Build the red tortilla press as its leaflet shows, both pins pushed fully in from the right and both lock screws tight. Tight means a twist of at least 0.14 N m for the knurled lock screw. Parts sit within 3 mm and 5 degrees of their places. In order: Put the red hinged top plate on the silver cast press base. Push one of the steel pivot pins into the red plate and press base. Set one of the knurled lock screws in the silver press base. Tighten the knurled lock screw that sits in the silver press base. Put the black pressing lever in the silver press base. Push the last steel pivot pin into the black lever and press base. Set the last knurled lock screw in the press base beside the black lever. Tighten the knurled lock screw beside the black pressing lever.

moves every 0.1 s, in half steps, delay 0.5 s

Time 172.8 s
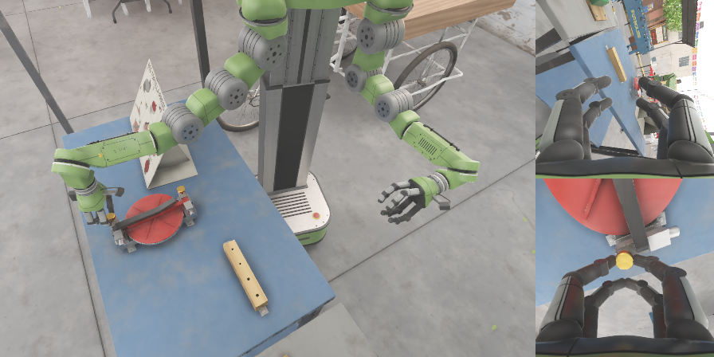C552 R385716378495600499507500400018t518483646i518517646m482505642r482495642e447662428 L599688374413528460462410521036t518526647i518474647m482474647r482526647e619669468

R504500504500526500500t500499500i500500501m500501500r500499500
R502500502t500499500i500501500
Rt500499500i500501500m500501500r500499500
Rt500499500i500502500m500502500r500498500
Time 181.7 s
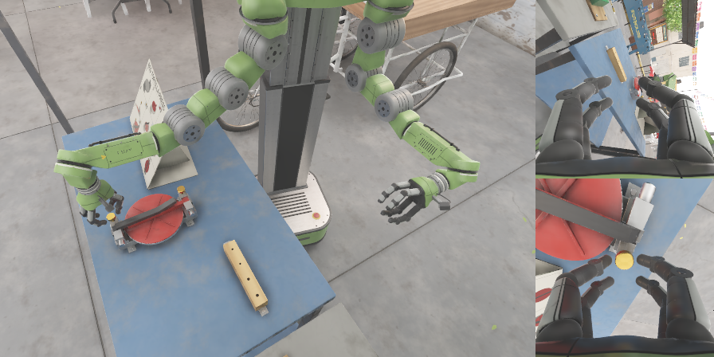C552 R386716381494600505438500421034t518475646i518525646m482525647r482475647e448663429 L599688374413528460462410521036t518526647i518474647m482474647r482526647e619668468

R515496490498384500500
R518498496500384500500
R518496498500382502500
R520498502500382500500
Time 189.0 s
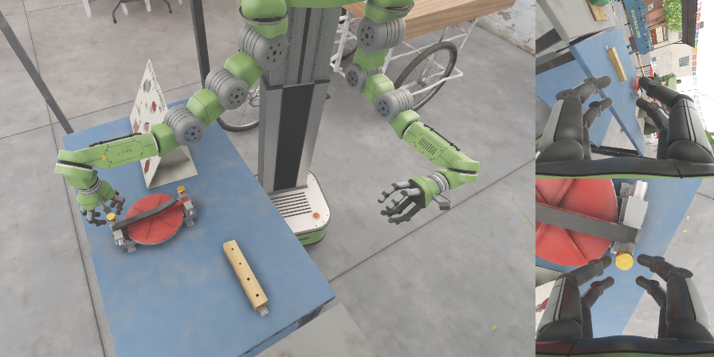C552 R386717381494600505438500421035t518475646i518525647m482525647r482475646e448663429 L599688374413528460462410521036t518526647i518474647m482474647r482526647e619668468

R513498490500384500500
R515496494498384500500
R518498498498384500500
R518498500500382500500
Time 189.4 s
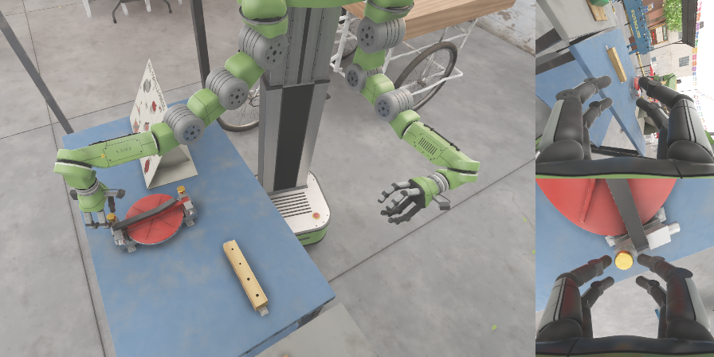C552 R386716377493600498522500402035t518475646i518525647m482525647r482475646e448662429 L599688374413528460462410521036t518526647i518474647m482474647r482526647e619668468

R519498504500382500500
R519496506498382500500
R517498510500384500500e500496502
R514496514500384500500e500496498
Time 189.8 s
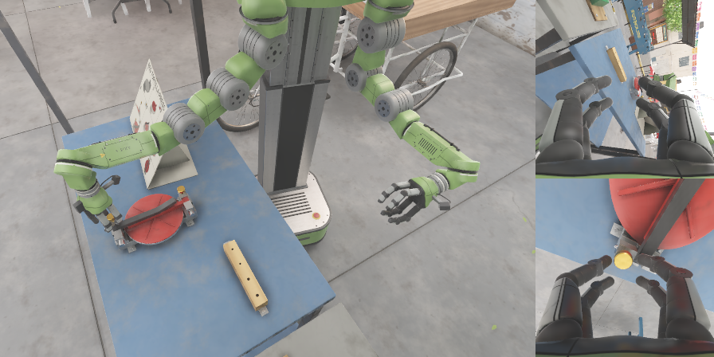C552 R388716374497600494590500455035t518475646i518525647m482525647r482475646e448662429 L599688374413528460462410521036t518526647i518474647m482474647r482526647e619668468

R512498517500382500500e500492500 Le500502498
R508498519500382500500
R504498520500382500500
R500498520500384500500
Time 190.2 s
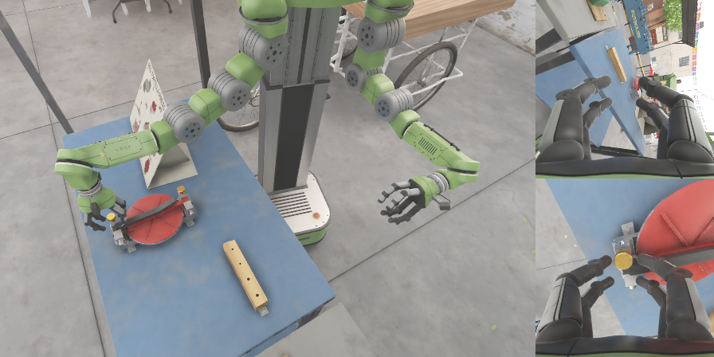C552 R392716374503600493591500542035t518475646i518525647m482525647r482475646e448660429 L599688374413528460462410521036t518526647i518474647m482474647r482526647e619668468

R496496519500384500500
R494496519500382500500t500505500i500494500m500495500r500505500
R492496515498382500500t500511500i500488500m500489500r500511500
R493498511500410500500t500509500i500492500m500492500r500508500
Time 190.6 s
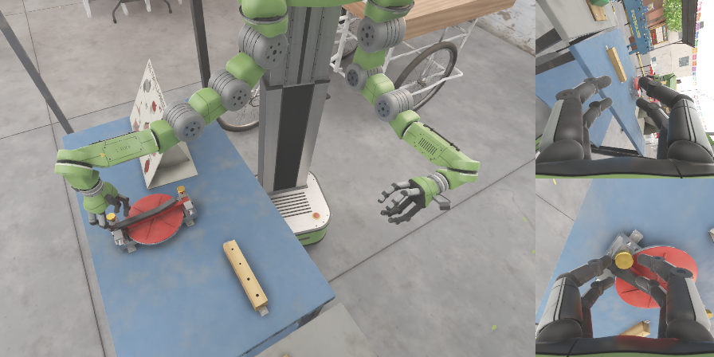C552 R394716378507600499525500597035t518475646i518525647m482525647r482475646e449659429 L599688374413528460462410521036t518526647i518474647m482474647r482526647e619668468

R497498506500456500500t500507498i500488496m500489497r500511497
Rt500516492i500474487m500477489r500523489
Rt500526486i500461477m500467480r500533480
Rt500527485i500461476m500473482r500527482
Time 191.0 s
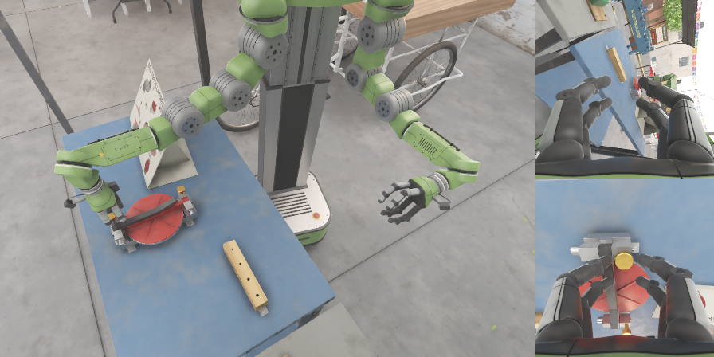C552 R393716381506600505440500580032t518476646i518524647m482524647r482476647e449655429 L599688374413528460462410521036t518526647i518474647m482474647r482526647e619668468

Rt500529485i500460476m500474484r500526484
hold
R502494500
hold
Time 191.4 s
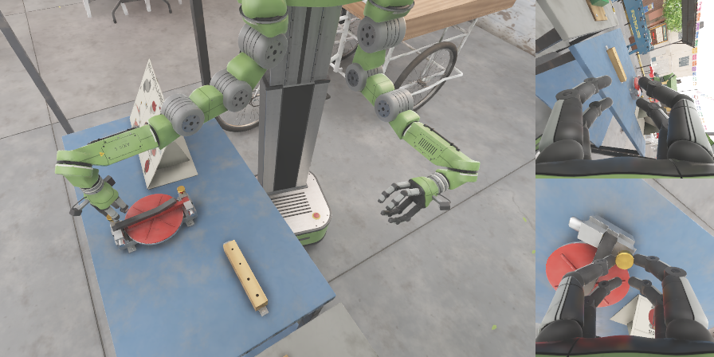C552 R392716383504600506413500549020t518482646i518518647m482508643r482492643e449653429 L599688374413528460462410521036t518526647i518474647m482474647r482526647e619668468

hold
R508494497500548500500
R513494492500598500500
R513494488498616500500
R509494487498618500500
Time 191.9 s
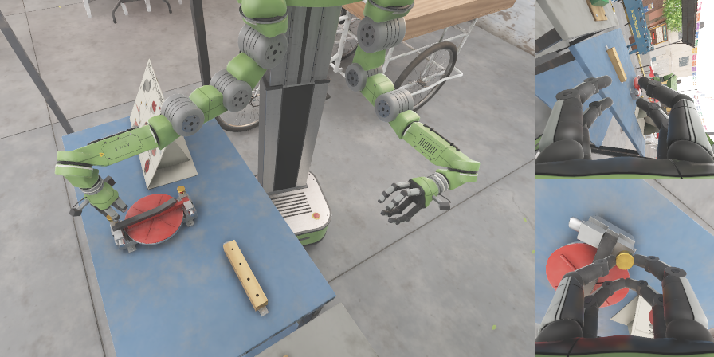C552 R392716382504600506413500549018t518483646i518517646m482505642r482495642e449653429 L599688374413528460462410521036t518526647i518474647m482474647r482526647e619668468

R506494485500618500500
R502494486500616500500
R498496486500616502500
R496496486500616502500
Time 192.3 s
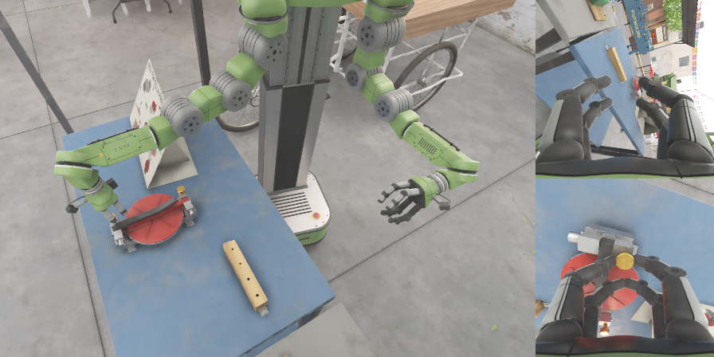C552 R393716381506600505436500577018t518483646i518518646m482505642r482495642e448655429 L599688374413528460462410521036t518526647i518474647m482474647r482526647e619668468

R493494489498618500500
R489494491498618500500
R487494493500618500500
R488494497500618500500
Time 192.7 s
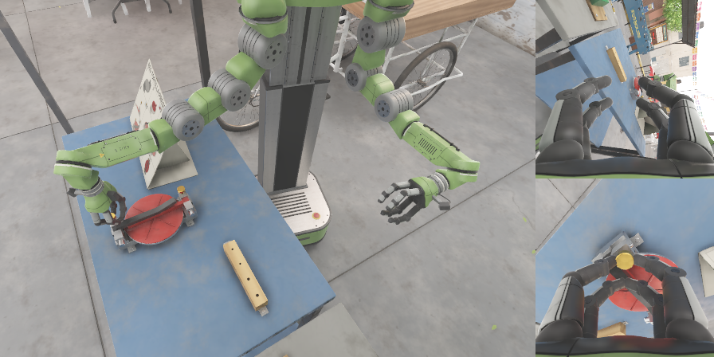C552 R394716378508600500509500600018t518484646i518518646m482505642r482495642e448658429 L599688374413528460462410521036t518526647i518474647m482474647r482526647e619668468

R486494502500616500500
R487496506500618500500
R489494507500618502500
R491494511500618502500
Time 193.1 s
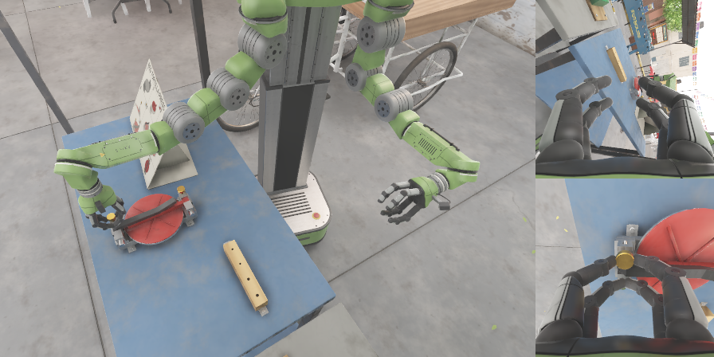C552 R392716374504600493589500547018t518483646i518518646m482505642r482495642e448661429 L599688374413528460462410521036t518526647i518474647m482474647r482526647e619668468

R491496513500618500500
R496496517500618500500
R500496516500618500500
R502496518500618500500
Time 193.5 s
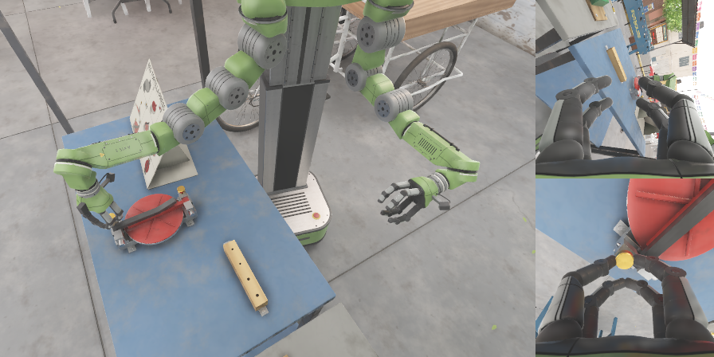C552 R388717374498600493592499460018t518483646i518517646m482505642r482495642e448662429 L599688374413528460462410521036t518526647i518474647m482474647r482526647e619668468

R506496517500618500500
R510496515500618500500
R514496514498618500500
R515496510498610500500t501522490i500469484m500480488r500520488
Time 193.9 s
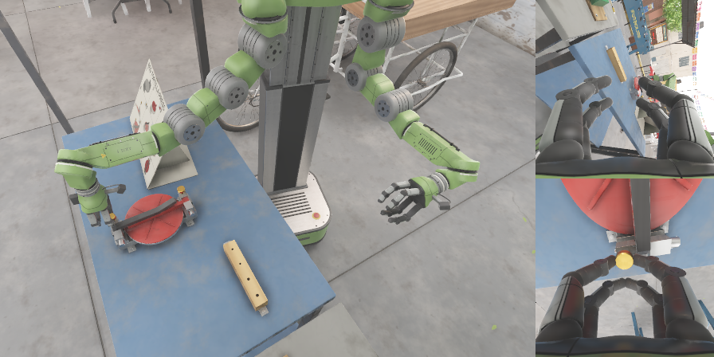C552 R385717377493600498527500404018t518483646i518517646m482505642r482495642e449663429 L599688374413528460462410521036t518526647i518474647m482474647r482526647e619668468

R511496507500570498500t500508497i500488496m500493497r500507497
Rt500499500i500501500m500501500r500499500
R502496500500504500500t500499500
Rt500499500i500501500m500501500r500499500
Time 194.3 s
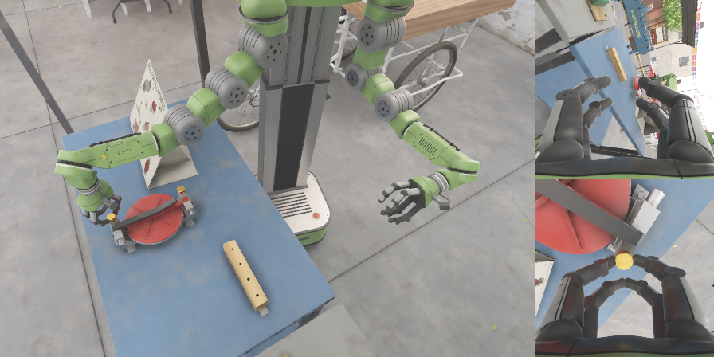C552 R386717381494600504442500418018t518483646i518517646m482505642r482495642e448663428 L599688374413528460462410521036t518526647i518474647m482474647r482526647e619668468

Rt500499500i500502500m500501500r500499500
Rt500495500i500506500m500508501r500492501
Rt501493500m500513503r500487503
Rt501495500m500514503r500486503
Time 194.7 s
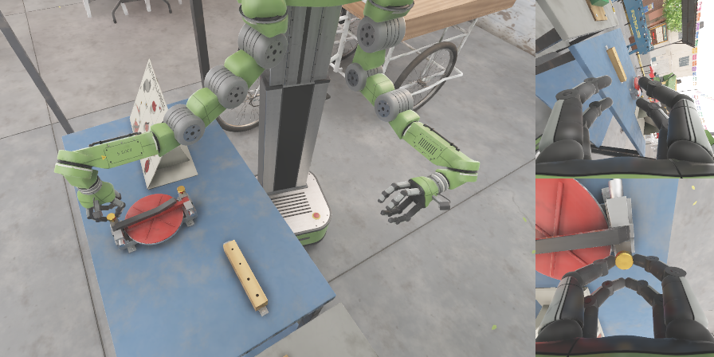C552 R388716382497600507409500459021t517481646i518518647m482506642r482494642e448663428 L599688374413528460462410521036t518526647i518474647m482474647r482526647e619668468

R503498506t501500500m500510503r500490503
R503498506m500506502r500494502
hold
R500498504m500502500r500498500
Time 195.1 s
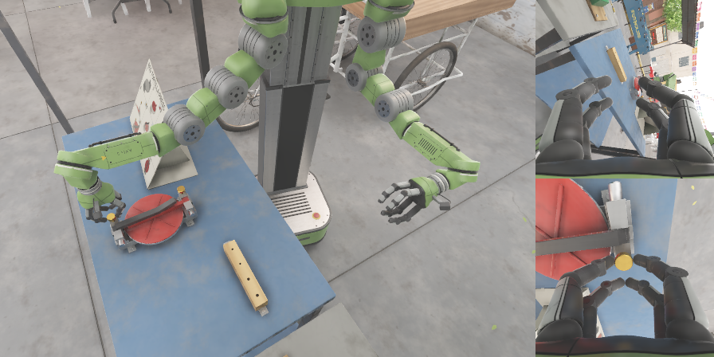C552 R388716382497600507409500459027t517478647i518521647m482509643r482491643e448662428 L599689374413528460462410521036t518526647i518474647m482474647r482526647e619668468

hold
hold
R496498498500456500500
R491498495500412500500
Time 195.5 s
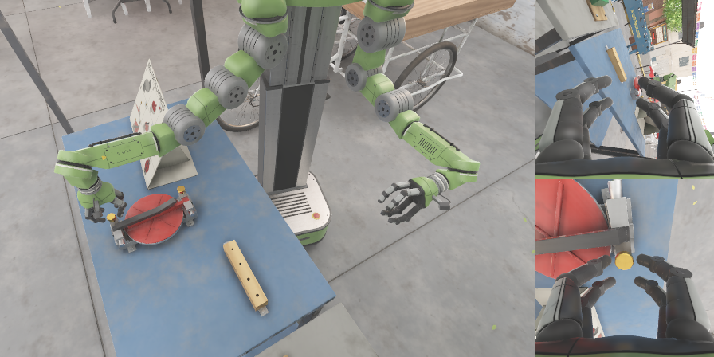C552 R388716382497600507409500459034t518475647i518525647m482523646r482477646e448663428 L599688374413528460462410521036t518526647i518474647m482474647r482526647e619668468

R493496491500398500500
R495498491500396500500
R497498488500396500500
R501498488500396500500
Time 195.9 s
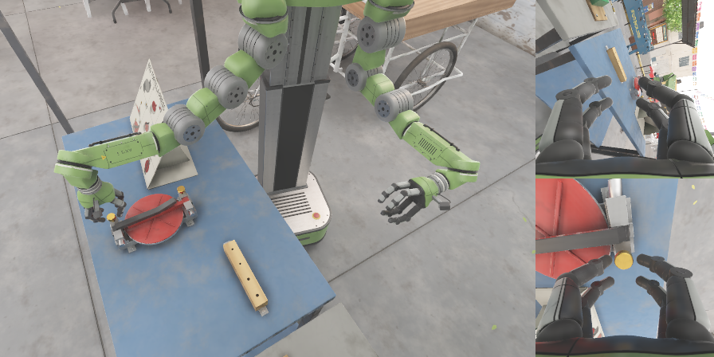C552 R388717383497600507409500459034t518475647i518525647m482525646r482476646e448663429 L599688374413528460462410521036t518526647i518474647m482474647r482526647e619668468

R503496488498396500500
R505496487498396500500
R509498489500398500500
R511498491500396502500
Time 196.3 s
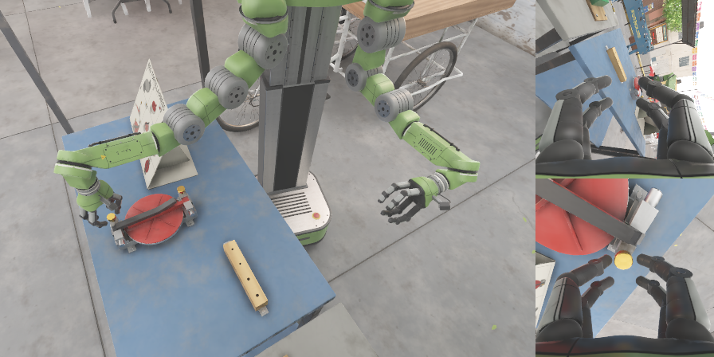C552 R386716380493600503459500409034t519475647i518525647m482525646r482475646e448662428 L599688374413528460462410521036t518526647i518474647m482474647r482526647e619668468

R513498492500396500500e500504502
R515498494500396500500
R516496496500396500500
R516496500500396500500
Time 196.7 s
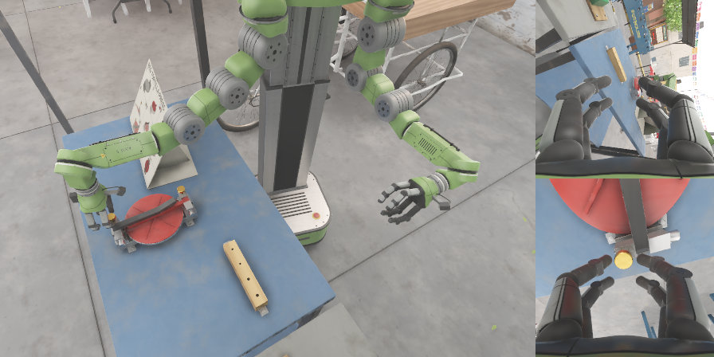C552 R386716377493600497536500407034t519475647i518525647m482525646r482475646e448662429 L599688374413528460462410521036t518526647i518474647m482474647r482526647e619668468

R517498504500396500500
R517498508500396500500t500503500i500497500m500498500r500502500
R517496510500396500500t500508500i500491500m500492500r500508500
R513496511500404500500t500506500i500494500m500494500r500506500
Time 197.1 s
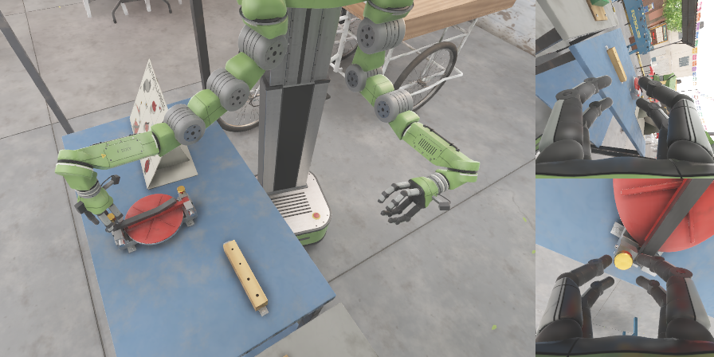C552 R388717374497600493592500460034t519475647i518525647m482525646r482475646e448663429 L599689374413528460462410521036t518526647i518474647m482474647r482526647e619669468

R509498509500440500500t500508498i500488497m500488497r500512497
Rt500516493i500476489m500477490r500523490
Rt500526486i500464479m500466480r500534480
Rt500525487i500467481m500475485r500525485
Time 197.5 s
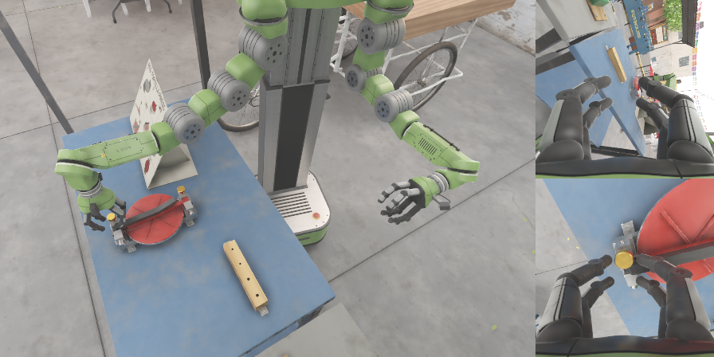C552 R392717374503600493593500537032t518476647i518524647m482525646r482476646e449661429 L599688374413528460462410521036t518526647i518474647m482474647r482526647e619669468

R500496502498508500500t500518492i500476488m500489495r500511495
R496496500498542500500t500511496i500485494m500498500r500502500
R492496497500582500500
R487496495500600500500t500513495i500482493m500495498r500505498
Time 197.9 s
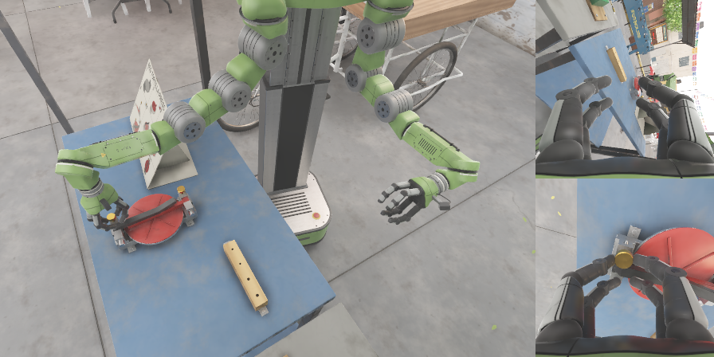C552 R394716376505600495567500575020t519481646i518517646m482510643r482490643e449660429 L599688374413528460462410521036t518526647i518474647m482474647r482526647e619669468

R488498497500602500500t500516493i500478490m500491495r500509495
R486498502500602500500t500519492i500474488m500487493r500513493
R486498504500604500500t500522490i500471485m500484491r500516491
R487498508500604500500t500524488i500467482m500481489r500519489
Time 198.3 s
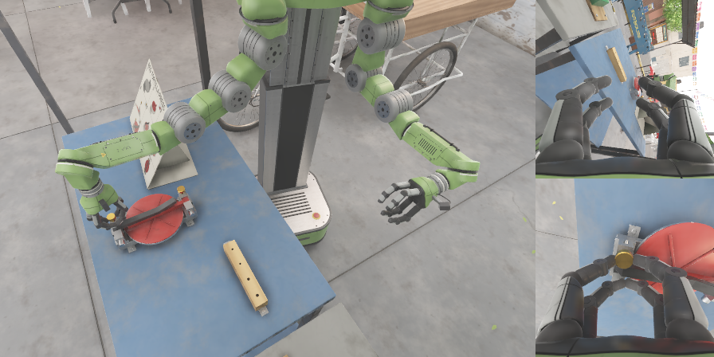C552 R393717375505600494571500570019t519482646i518517646m482506641r482495641e449661429 L599688374413528460462410521036t518526647i518474647m482474647r482526647e619669468

R489498509500602500500t500526486i500464479m500478486r500522486
R491498511500602500500
R494496515500604500500
R496496517500604500500
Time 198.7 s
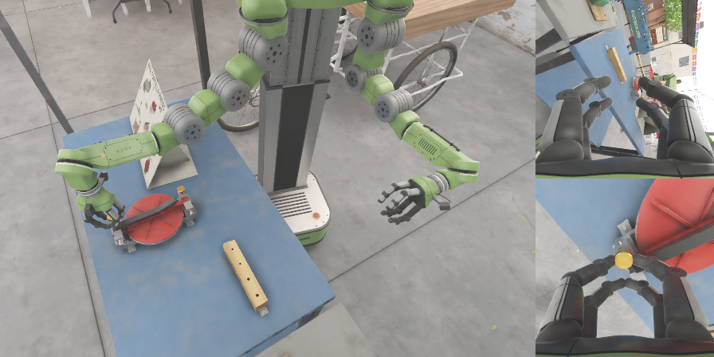C552 R390717374500600493600500494019t518482646i518517646m482506641r482494641e448662429 L599688374413528460462410521036t518526647i518474647m482474647r482526647e619669468

R498496516498602500500
R500496518498602500500
R504496516500596500500t501520491i500472486m500483491r500516491
R505496509500562500500t500507497i500490496m500494497r500506497
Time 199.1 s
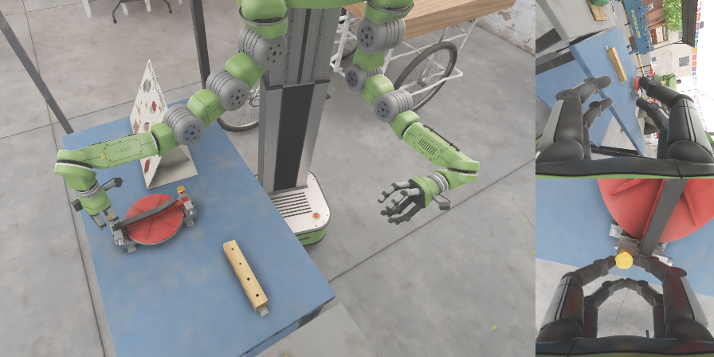C552 R386717375495600495567500426018t518483645i518517645m482505641r482495641e448662429 L599688374413528460462410521036t518526647i518474647m482474647r482526647e619669468

R504496504500522500500t500499500i500501500m500501500r500499500
R502498502t500499500m500501500
Rt500499500i500501500m500501500r500499500
Rt500499500i500502500m500502500r500498500
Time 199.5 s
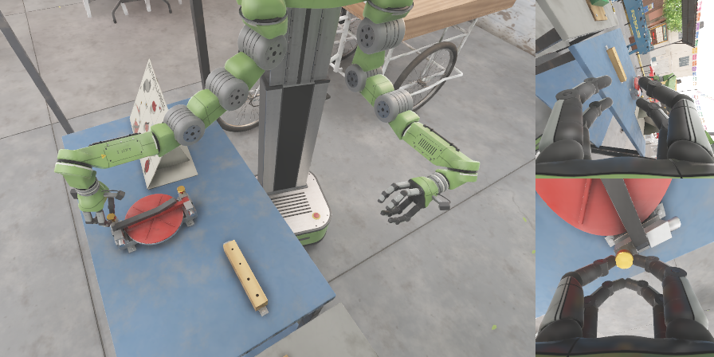C552 R385717379493600500495499400018t518483645i518517645m482505641r482495641e448663429 L599688374413528460462410521036t518526647i518474647m482474647r482526647e619669468

Rt500496500i500505500m500507501r500493501
Rt500494500i500505500m500512503r500488503
Ri500504501m500513504r500487504
R502496502t501499501m500510504r500490504
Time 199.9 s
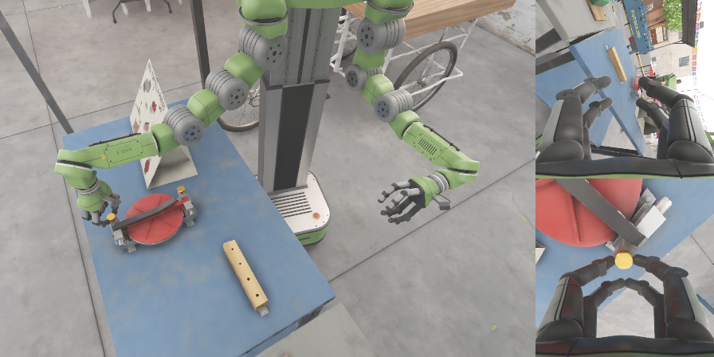C552 R385717380493600502468500405023t518480646i518519646m482507642r482493641e448663429 L599688374413528460462410521036t518526647i518474647m482474647r482526647e619669468

Rm500506502r500493502
Rm500504501r500496501
hold
hold
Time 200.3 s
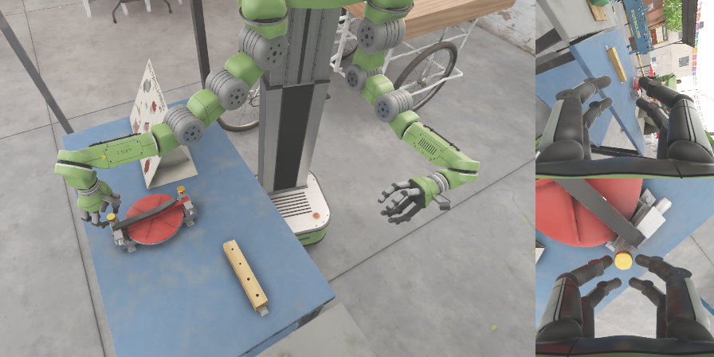C552 R385717380493600502468500405031t518476646i518522646m482513643r482487643e448663429 L599688374413528460462410521036t518526647i518474647m482474647r482526647e619669468

R502498496500454500500
R501498490500408500500
R503496488500392500500
R505496489500398500500t500504500i500497500m500497500r500502500
R505498495500436500500t500509500i500491500m500492500r500508500
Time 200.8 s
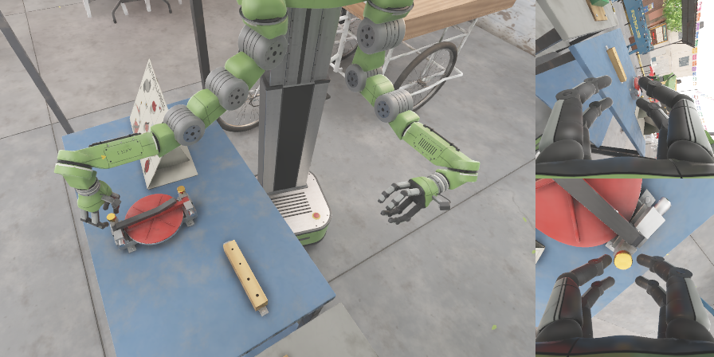C552 R385717380493600502468500405034t519475647i518525647m482524646r482476646e448663428 L599688374413528460462410521036t518526647i518474647m482474647r482526647e619669468

R504498502500476500500t500507500i500494500m500494500r500506500
R502498504t500508497i500488496m500488497r500512497
Rt500517492i500476489m500477490r500523490
Rt500526486i500463479m500466480r500534481
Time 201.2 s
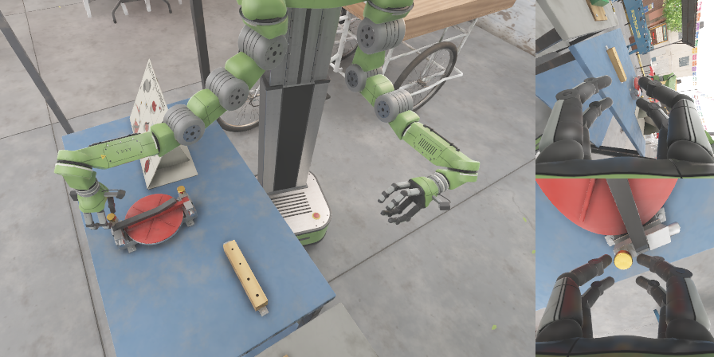C552 R385717378493600499512500401034t519475647i518525647m482525646r482476646e448663428 L599688374413528460462410521036t518526647i518474647m482474647r482526647e619669468

Rt500527486i500462478m500472483r500527483
Rt500529485i500460477m500475485r500524485
hold
hold
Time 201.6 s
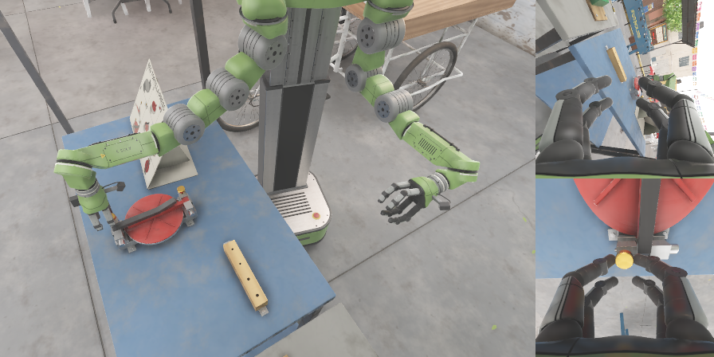C552 R386717376494600497550500413022t519481647i518519647m482517646r482483646e448662429 L599688374413528460462410521036t518526647i518474647m482474647r482526647e619669468

R502494502
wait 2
R501494508500540500500
R500496514500578500500
R502496516500588500500
R504494516500586500500
R506494513500584500500
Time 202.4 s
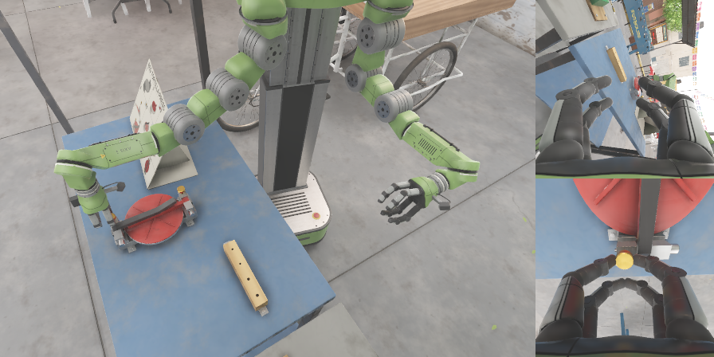C552 R386717376494600497550500413018t519483646i518517646m482505641r482495641e448662429 L599688374413528460462410521036t518526647i518474647m482474647r482526647e619669468

R508496513500580500500
R509494511500572500500
R509494511500566500500
R509496509500560500500
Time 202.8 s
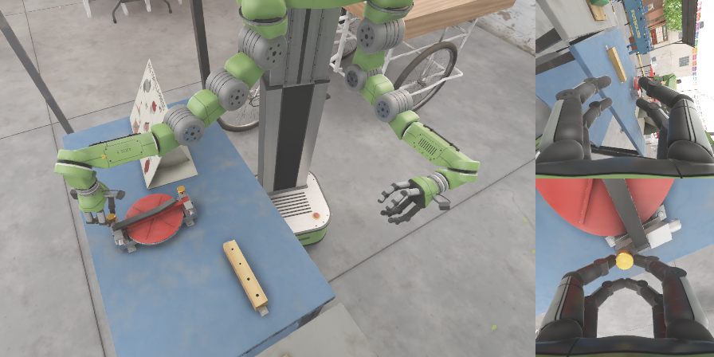C552 R385717379493600500499500400018t519483646i518517646m482505641r482495641e448663429 L599688374413528460462410521036t518526647i518474647m482474647r482526647e619669468

R509496507500552500500
R509494507500546500500
R509496505500542498500
R507496505500538498500
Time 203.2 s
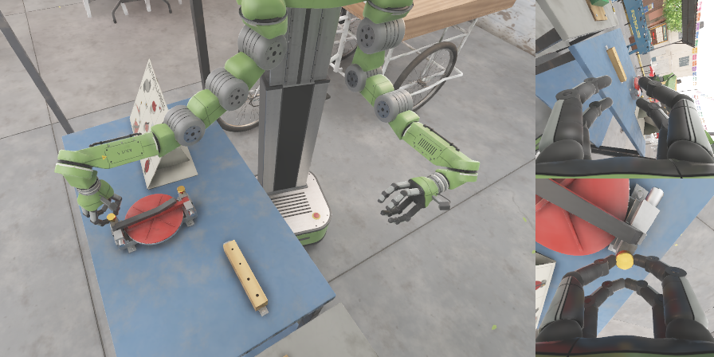C552 R386717381494600504444500417018t518483646i518517646m482505641r482495641e448664429 L599688374413528460462410521036t518526647i518474647m482474647r482526647e619669468

R507496505500530500500t501527486i500460476
R505496505500516500500
hold
R502496504498502500500
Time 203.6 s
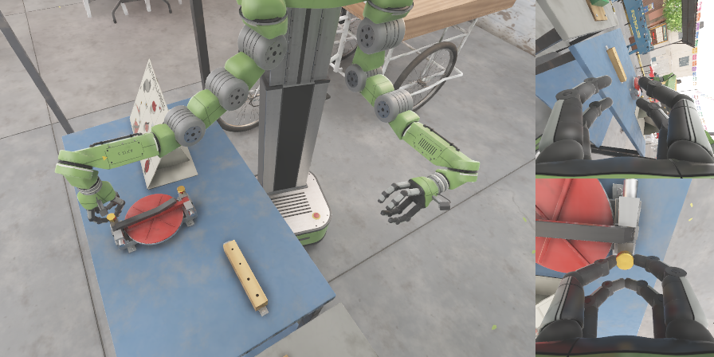C552 R388717382496600506417500444018t518484646i518518646m482505641r482495641e449664429 L599688374413528460462410521036t518526647i518474647m482474647r482526647e619669468

hold
hold
Rt501521490i499468483m500481489r500519489
Rt500507497i500488496m500493497r500507497
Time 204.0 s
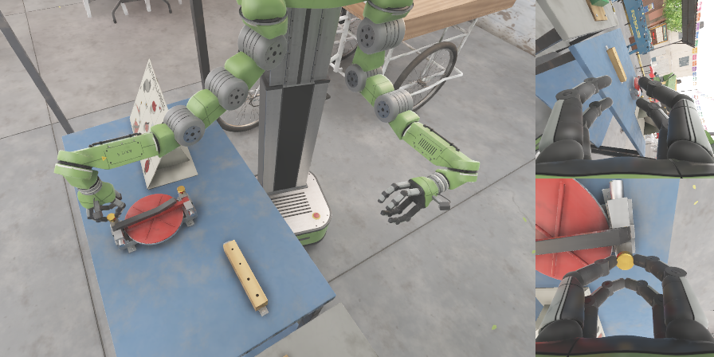C552 R388717382498600507409501459018t518484646i518518646m482505641r482495641e448663428 L599688374413528460462410521036t518526647i518474647m482474647r482526647e619669468

Rt500499500i500501500m500501500r500499500
Rt500499500i500501500
Rt500499500i500501500m500501500r500499500
Rt500498500i500501500m500502500r500499500
Rt500494500i500505500m500508501r500492501
Rt501492500i500507500m500514503r500487503
Rt501495501i500505500m500514504r500486504
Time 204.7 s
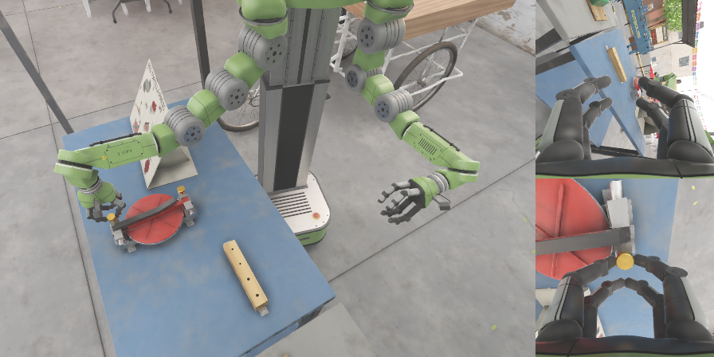C552 R388716382497600506409500460021t517483646i518519647m482506642r482494642e448664429 L599688374413528460462410521036t518526647i518474647m482474647r482526647e619669468

Ri500502500m500511503r500489503
hold
Rm500504501r500496501
R502496504
R502488504
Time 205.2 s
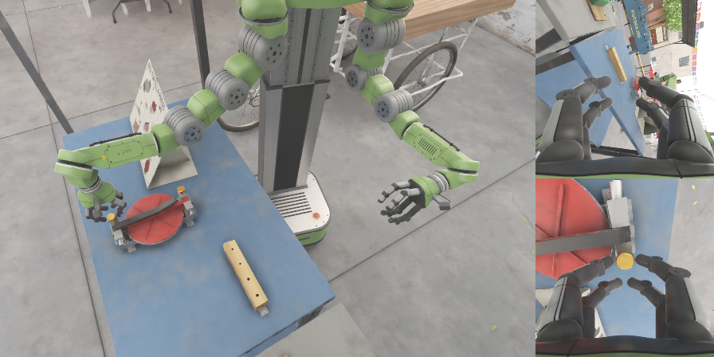C552 R388716383497600506408500460029t518478646i518523647m482511643r482489642e448664429 L599688374413528460462410521036t518526647i518474647m482474647r482526647e619669468

R502476502
R502456502500496502500
R506438499498492504500
R519434494495484509500
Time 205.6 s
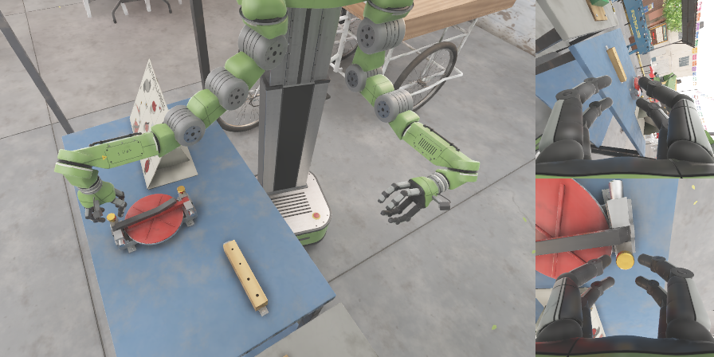C552 R388716383497600506408500460036t519474647i518526647m482524646r482476646e448664429 L599688374413528460462410521036t518526647i518474647m482474647r482526647e619669468

R531438488492474515500t500498500i500502500m500503500r500497500
R538450483492470517500t500492500i500507500m500508500r500492500
R544460479494468519500t500488500i500511500m500512500r500488500
R547468474496468519500
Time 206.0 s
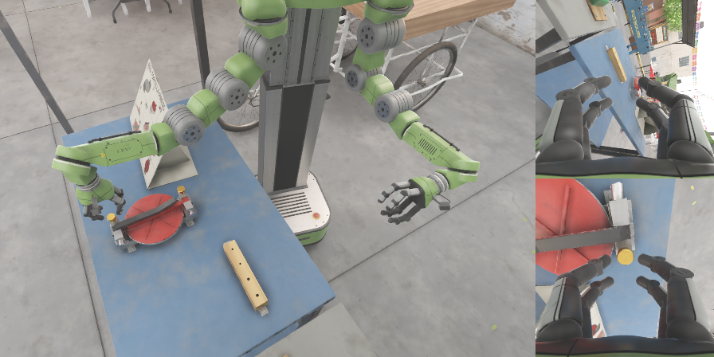C552 R388713383497600506409500460036t519474647i518526647m482525647r482475646e448663428 L599688374413528460462410521036t518526647i518474647m482474647r482526647e619669468

R549472474496470519500
R549476474496470521500
R549480472498470520500
R551482472498472520500
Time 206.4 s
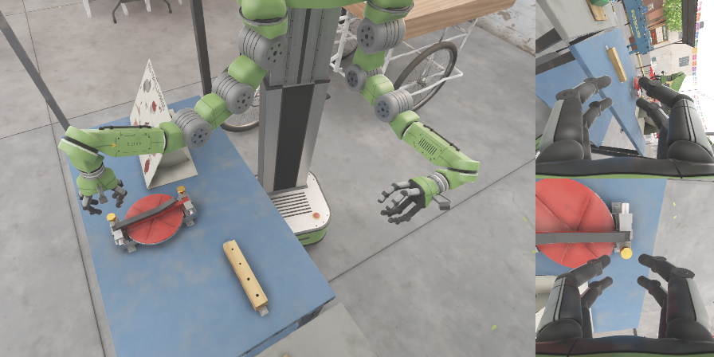C552 R394698379486599499418488444041t519471647i518529647m482528647r482472646e454667429 L599688374413528460462410521036t518526647i518474647m482474647r482526647e619669468

R553482472499472522500
R553484472501472524500
R551486472501472524500
R549486474501474524500
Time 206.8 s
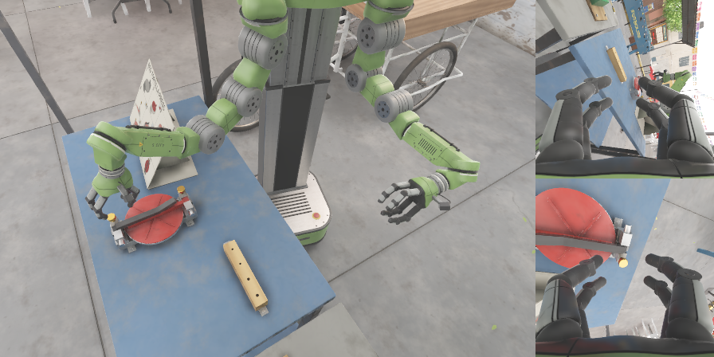C552 R404692373472595490437474427059t519462647i518537647m482537647r482463646e464673429 L599689374413528460462410521036t518526647i518474647m482474647r482526647e619669468

R547488474503476522500
R538490479502480518500
R525494487501486512500
R514496496501494506500
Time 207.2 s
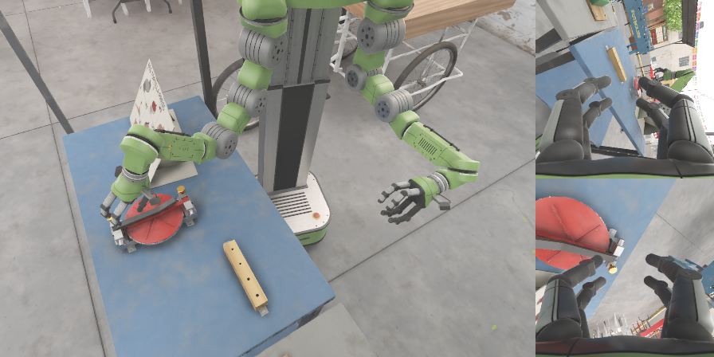C552 R414689366459589482459465416059t519462647i518537647m482538647r482462646e474679429 L599688374413528460462410521036t518526647i518474647m482474647r482526647e619669468

hold
hold
hold
hold
